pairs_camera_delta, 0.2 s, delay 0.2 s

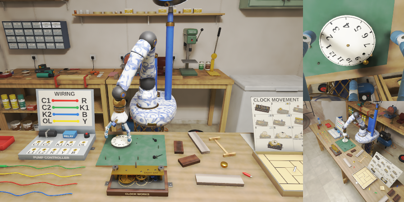R -181 189 1092, -6 91 40, -77 -29 56, 134, tips 0 -75 147, 65 37 147, -65 37 146. Base. Camera 651, 0 -93 -38

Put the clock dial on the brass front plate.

position x=+1 y=+4 z=-5 rotation rx=-2.3 ry=+6.4 rz=-0.6 grip=+1 thumb thumb_x=+0 thumb_y=+1 thumb_z=+0 index index_x=+0 index_y=+0 index_z=+0 middle middle_x=+0 middle_y=+0 middle_z=+0 | base forward=+0 left=+0 turn_left=+0.0
